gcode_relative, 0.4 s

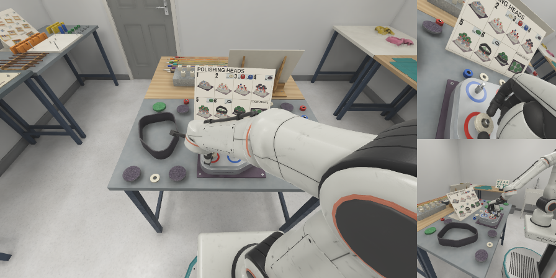R 480 119 88, -1 0 -100, 88 -48 -1, 17, tips 24 39 154, 24 94 156, 9 62 96, -14 59 85, -30 57 77. Base. Camera 19 155 713, 66 -2 -75, -3 -100 0

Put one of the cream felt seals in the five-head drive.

G91 G1 X-0.3 Y-0.7 Z-17.0 A0.0 B0.0 C0.0 S14.7
